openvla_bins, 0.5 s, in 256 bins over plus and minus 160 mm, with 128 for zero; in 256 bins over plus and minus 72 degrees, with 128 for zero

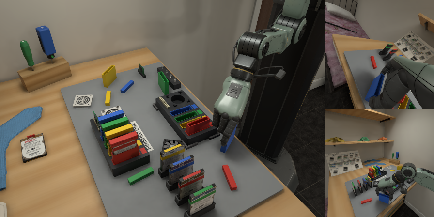R 207 71 809, 0 76 65, -53 55 -64, 48, tips 20 10 149, 20 103 150, 8 53 89, -13 49 79. Base. Camera 649, 0 -76 -65

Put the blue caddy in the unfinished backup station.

119 95 109 128 131 131 70 128 140 127 128 116 127 128 128 123 128 128 124 128 128 128
